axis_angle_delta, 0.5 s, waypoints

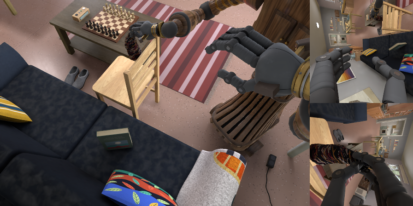R 509 -576 897, 40 -81 -43, 19 -38 91, 0, tips 0 -3 142, 23 -11 140, 0 12 150, -23 -6 143. L 628 71 1347, 16 -89 -43, -7 42 -90, 55, tips 0 37 145, 23 -35 147, 0 -36 147, -23 -35 147. Camera 908 250 1688, -27 -43 -86, -83 56 -2

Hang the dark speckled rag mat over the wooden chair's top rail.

right position: -1.0 1.5 -1.5; rotation: 0.47 0.20 -0.86 0.2; thumb: 0.0 2.0 -1.3; index: 0.0 0.0 -0.1; middle: 0.0 -2.5 -1.2; ring: 0.0 -0.6 -0.4
left position: 0.0 0.0 0.0; rotation: 0.13 -0.43 -0.90 0.3; gripper: 5.6; thumb: 0.0 0.1 0.0; index: 0.0 0.0 0.0; middle: 0.0 0.0 0.0; ring: 0.0 0.0 0.0
